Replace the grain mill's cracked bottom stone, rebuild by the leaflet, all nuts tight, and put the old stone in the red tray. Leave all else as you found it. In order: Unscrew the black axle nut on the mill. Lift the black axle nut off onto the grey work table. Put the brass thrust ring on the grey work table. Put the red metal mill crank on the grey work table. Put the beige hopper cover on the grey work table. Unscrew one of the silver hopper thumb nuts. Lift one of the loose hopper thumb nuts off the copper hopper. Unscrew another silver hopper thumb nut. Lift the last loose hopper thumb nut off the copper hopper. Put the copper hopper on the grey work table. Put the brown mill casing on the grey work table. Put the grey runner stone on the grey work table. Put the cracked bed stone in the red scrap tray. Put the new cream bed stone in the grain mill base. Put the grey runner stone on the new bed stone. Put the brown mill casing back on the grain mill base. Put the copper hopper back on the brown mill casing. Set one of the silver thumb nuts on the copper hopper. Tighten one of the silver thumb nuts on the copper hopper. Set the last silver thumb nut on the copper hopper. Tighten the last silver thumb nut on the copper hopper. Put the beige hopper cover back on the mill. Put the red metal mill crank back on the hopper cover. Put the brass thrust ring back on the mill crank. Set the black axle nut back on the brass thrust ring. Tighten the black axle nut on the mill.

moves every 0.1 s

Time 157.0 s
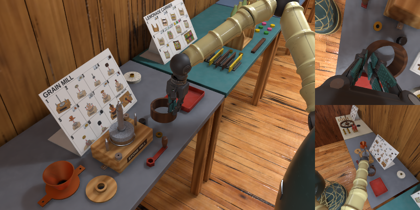C539 R519702488493600504417492556013e625598531

R502530501
R501517500
R500507499
hold
R500502499
hold
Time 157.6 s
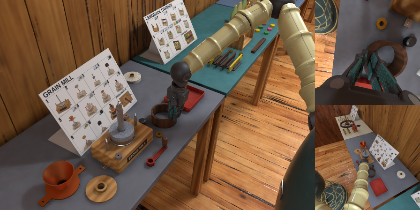C539 R519709489493600505417491556013e622600532

R500502499500500500514
hold
hold
hold
hold
